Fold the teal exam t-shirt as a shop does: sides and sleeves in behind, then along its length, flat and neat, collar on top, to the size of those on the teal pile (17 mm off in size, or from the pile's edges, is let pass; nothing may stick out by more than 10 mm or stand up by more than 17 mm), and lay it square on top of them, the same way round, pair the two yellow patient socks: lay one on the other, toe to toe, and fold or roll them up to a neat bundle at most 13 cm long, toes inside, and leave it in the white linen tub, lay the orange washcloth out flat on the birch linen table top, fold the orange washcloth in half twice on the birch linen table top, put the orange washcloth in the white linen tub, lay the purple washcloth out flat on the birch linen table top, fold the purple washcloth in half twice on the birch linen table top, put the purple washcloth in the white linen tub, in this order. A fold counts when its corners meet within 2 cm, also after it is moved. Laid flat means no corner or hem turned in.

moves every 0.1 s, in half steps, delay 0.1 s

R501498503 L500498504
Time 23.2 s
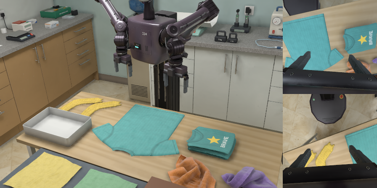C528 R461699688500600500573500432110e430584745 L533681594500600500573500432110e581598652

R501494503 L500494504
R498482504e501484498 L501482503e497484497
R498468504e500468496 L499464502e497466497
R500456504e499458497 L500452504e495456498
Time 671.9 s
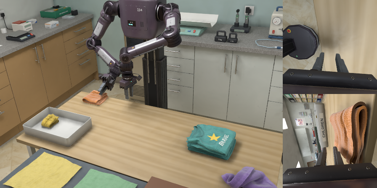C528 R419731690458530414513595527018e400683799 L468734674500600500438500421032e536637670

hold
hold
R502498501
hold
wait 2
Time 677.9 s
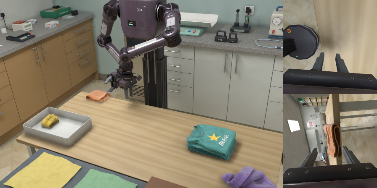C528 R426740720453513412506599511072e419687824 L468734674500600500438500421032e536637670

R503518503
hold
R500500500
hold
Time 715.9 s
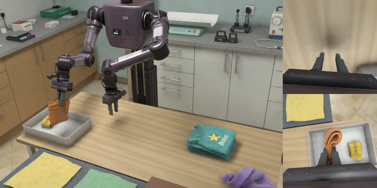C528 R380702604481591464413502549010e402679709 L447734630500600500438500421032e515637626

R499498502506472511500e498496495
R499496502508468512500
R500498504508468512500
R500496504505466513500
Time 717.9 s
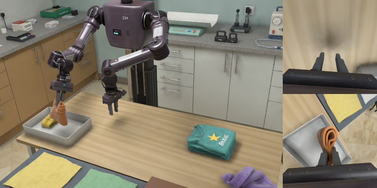C528 R378703603477589461424459450010e386667705 L447734630500600500438500421032e515637626

R499500502504478511500
R497500501504478511500e479476497
R500500500502478510500e477474497
R500498500502480510500e476472496
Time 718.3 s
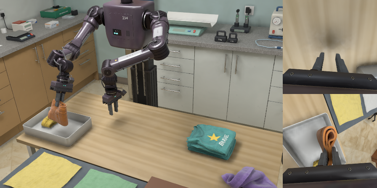C528 R378703602477588459437454437010e381663705 L447734630500600500438500421032e515637626

R500500500502482510500e478472495
R498500499503482508500
R499500502503482508500e488480497
R499500502501484507500
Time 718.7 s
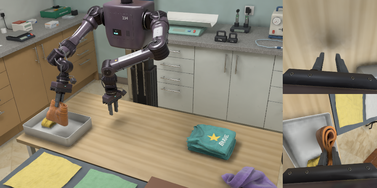C528 R377704602477587457450452428010e376658705 L447734630500600500438500421032e515637626

R500498500501486507500e491482496
hold
hold
hold
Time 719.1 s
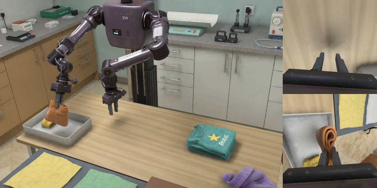C528 R377704601477587456459451423010e374655705 L447734630500600500438500421032e515637626

hold
hold
R503496503
hold
R503498503
R503498503
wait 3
R497502497497498503500
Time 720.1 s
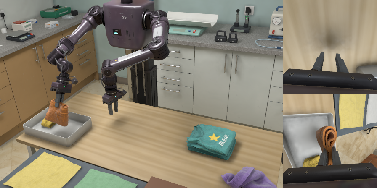C528 R377704601477587456458451424010e374655705 L447734630500600500438500421032e515637626

R494506489e495488496
R493508486494498504500e493484495
R491508485493498506500e495488498
R493512486493498506500e497492497
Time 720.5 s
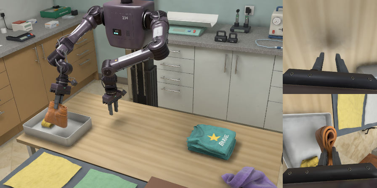C528 R376705599476585454460448425010e372654705 L447734630500600500438500421032e515637626

R492514483491500505500e497492497
R489516484491500505500e495488496
R491518485491498505500e495486496
R493518486489498504500e495486496
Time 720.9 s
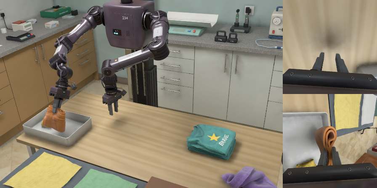C528 R374709595473582450462443427010e371652705 L447734630500600500438500421032e515637626

R494522489489500506500e498488495
R492526488491500507500e501488492
R494528489491500505500e505490489
R497528492492500503500e507492490
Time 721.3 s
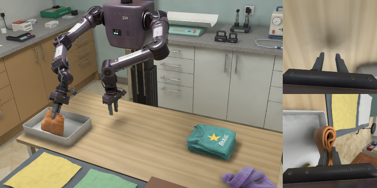C528 R372715591470577444464437431010e370649704 L447734630500600500438500421032e515637626

R499528497492498503500e507494490
R505526509e502494495
R511526520e500494496
R513524525e497490497
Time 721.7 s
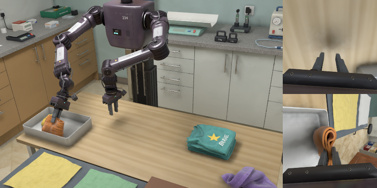C528 R372721591469575441466433434010e370647703 L447734630500600500438500421032e515637626

R512524527500500500500e499494497
R514524528505500498500e502494495
R512524527511500496500
R513524525511500494500
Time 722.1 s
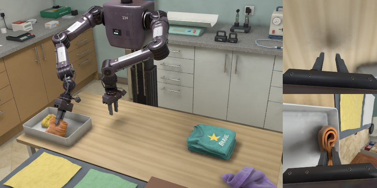C528 R374727596470576442465435433010e369645704 L447734630500600500438500421032e515637626

R513524525511500494500
R514524523513500495500
R512522523514500493500
R510522522515500491500
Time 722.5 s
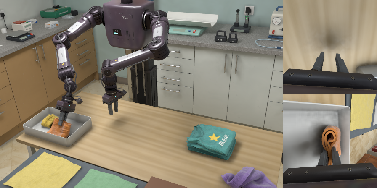C528 R377733601473582449462443427010e370647703 L447734630500600500438500421032e515637626

R511522520517500492500
R510518522514500493500
R510512522511500496500
R511508520508500497500
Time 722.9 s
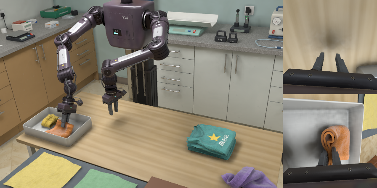C528 R379738605478588458459453422010e372648702 L447734630500600500438500421032e515637626

R510504517508500497500
R506502511
R502500505
R500500504501500498500
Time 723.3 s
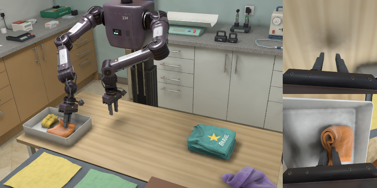C528 R381739608479590463458457420010e373648701 L447734630500600500438500421032e515637626

hold
R501498503
hold
hold
hold
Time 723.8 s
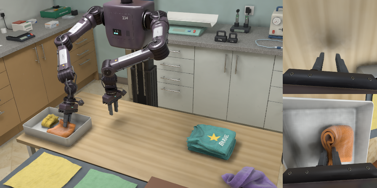C528 R381740608480591463457458420010e373649702 L447734630500600500438500421032e515637626

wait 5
R501496503500500500540
R501494503503500499540
R501494503503500499540
R503494503503500497540
R500494504505500498540
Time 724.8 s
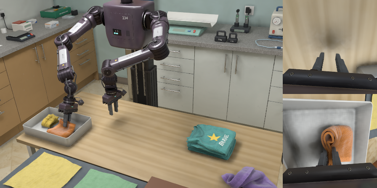C528 R381739608480591463457458420017e373648701 L447734630500600500438500421032e515637626

R501492503504500500540
R501494503503500497530
R503496503503500497500
R503496508509500495500
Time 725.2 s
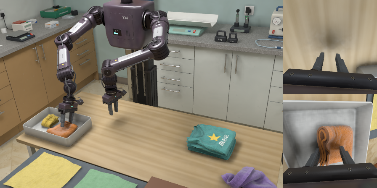C528 R381738608482592466457461419062e374647700 L447734630500600500438500421032e515637626

R504498511517500492500
R504498511517500490500
R506498511517500492500
R506496511517500492500
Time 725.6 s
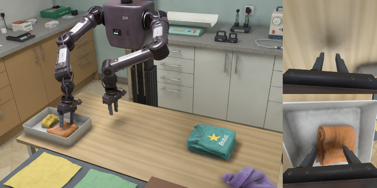C528 R381738609486596474455471416075e378646696 L447734630500600500438500421032e515637626

R506496511515500491500
R505496513514500493500
R505496513511500496500
R504496511505500498500
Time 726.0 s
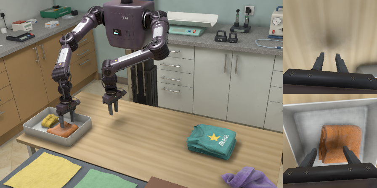C528 R383738611493599487453485413075e385645691 L447734630500600500438500421032e515637626

hold
hold
R500498504
hold
